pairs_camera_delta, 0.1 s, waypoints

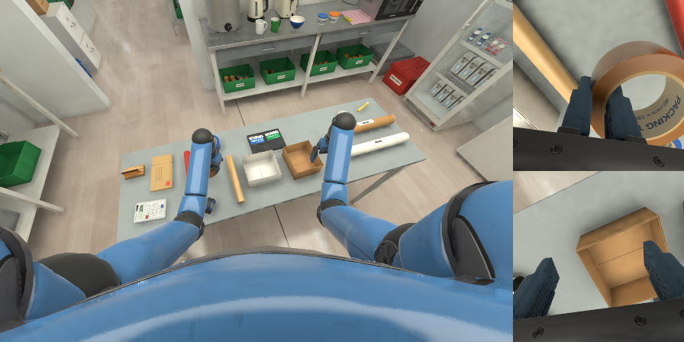R 307 -58 834, 0 49 87, -100 7 -4, 94. L -200 -12 872, 0 49 87, -90 -38 21, 19. Base. Camera 893, 0 -49 -87

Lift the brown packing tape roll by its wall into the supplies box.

R: position x=+0 y=+1 z=-1 rotation rx=+0.1 ry=+0.0 rz=+0.0 | L: position x=+0 y=+0 z=-1 rotation rx=+0.0 ry=-0.3 rz=-0.5 grip=-19 | base forward=+0 left=+0 turn_left=+0.0
